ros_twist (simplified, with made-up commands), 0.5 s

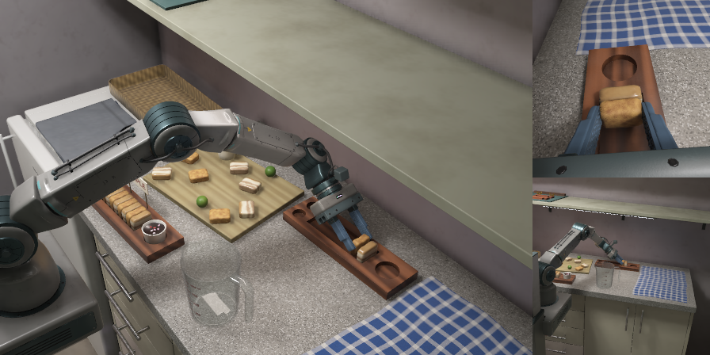R 711 -335 47, 4 -79 -61, -100 -5 0, 44. Base. Camera -56 -1026 979, 48 65 -60, 81 -59 0

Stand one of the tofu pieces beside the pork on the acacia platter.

twist: {linear: {x: 0.002, y: -0.002, z: -0.009}, angular: {x: 0.00, y: 0.00, z: 0.00}}
gripper: {position: 0.043}
cmd_vel: {linear: {x: 0.000, y: 0.000}, angular: {z: 0.000}}
